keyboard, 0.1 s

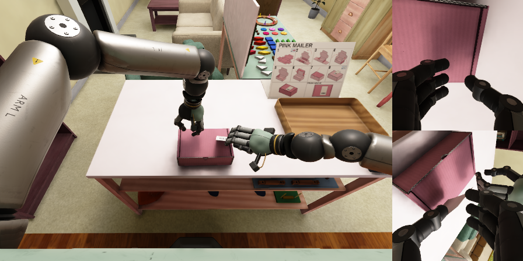R 135 506 346, -64 60 48, -62 -77 15, 25, tips 0 -23 145, 23 19 146, 0 20 147, -23 19 146. L -32 548 440, -13 99 3, -99 -13 -3, 22, tips 0 19 143, 23 -20 146, 0 -20 145, -23 -20 145. Base. Head 0 52. Camera 1485, 0 79 62, 100 0 0

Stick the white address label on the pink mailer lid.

L> z8
